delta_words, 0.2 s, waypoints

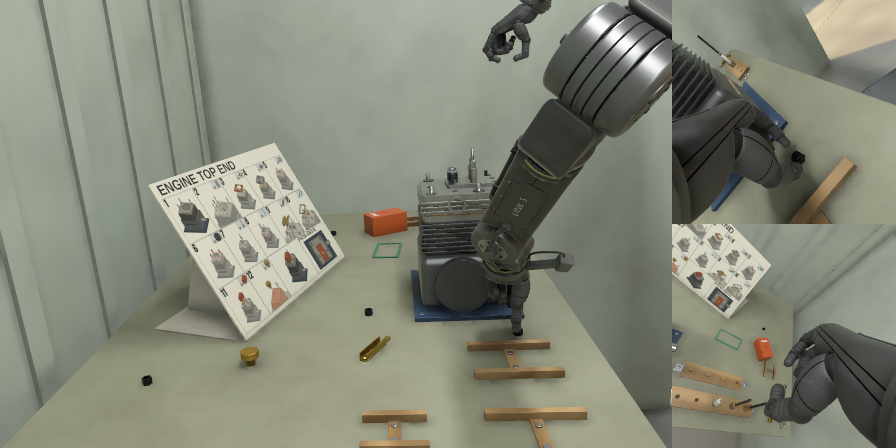R 353 46 1275, 0 100 0, -91 0 42, 14, tips 14 20 91, 14 57 92, 5 37 62, -8 34 56, -18 32 50. L 250 419 845, 0 100 0, -32 0 -95, 13, tips 13 -21 104, 13 -57 105, 5 -37 62, -8 -34 55, -18 -33 50. Base. Camera 1184, -2 27 96, 100 8 0

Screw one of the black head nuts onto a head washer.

R right 0 open 1t500500500m500500500l500500500 L down 12 tipaway 0 open 1t500500500i500500500m500500500r500500501l501500500 B500500500
